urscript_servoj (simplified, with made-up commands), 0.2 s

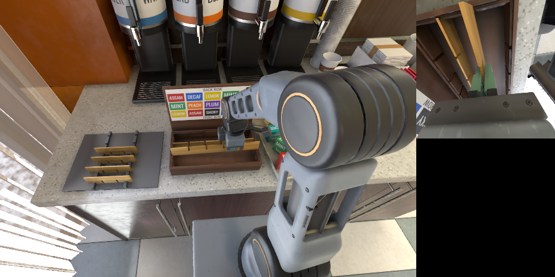R joints -10 10 128 -2 42 -79, 399 52 80, 1 -3 -100, -100 0 -1, 3. Torso joints 496. Base. Head -4 53. Camera 14 161 645, 60 -4 -80, -7 -100 0
servoj([-0.1666, 0.1709, 2.2330, -0.0398, 0.7345, -1.3737])
rq_move(247)
set_torso([0.496])
set_base([0.000, 0.000, 0.0000])
set_head([-0.0714, 0.9250])

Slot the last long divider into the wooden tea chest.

servoj([-0.1678, 0.1813, 2.2356, -0.0392, 0.7215, -1.3727])
rq_move(255)
set_base([0.000, 0.000, 0.0003])
